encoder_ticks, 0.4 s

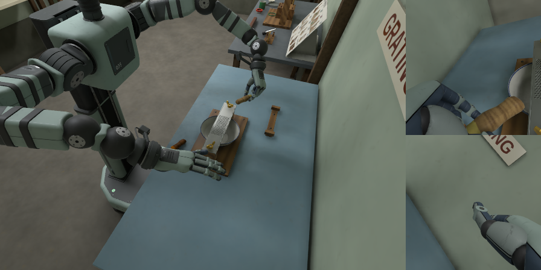R joints 154 75 24 110 24 5 -74, 557 -349 261, 40 11 -91, 88 23 41, 23, tips 51 80 68, 19 114 89, 3 119 95, -14 108 94. L joints 110 17 8 58 -42 -41 -18, 606 144 153, -29 -31 -90, -72 69 0, 10, tips 13 -23 104, 13 -53 105, 6 -38 55, -8 -36 49. Torso joints 741. Base. Camera 674 -624 751, -22 62 -75, 94 34 1
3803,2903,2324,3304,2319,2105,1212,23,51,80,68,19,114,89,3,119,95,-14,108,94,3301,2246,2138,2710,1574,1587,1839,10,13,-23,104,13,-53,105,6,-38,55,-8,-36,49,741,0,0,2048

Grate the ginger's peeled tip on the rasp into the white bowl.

3804,2904,2324,3305,2319,2106,1211,0,52,83,65,20,81,95,4,93,101,-13,99,95,3301,2246,2138,2710,1574,1587,1839,0,14,-29,103,13,-47,104,6,-37,55,-8,-35,49,741,0,0,2048
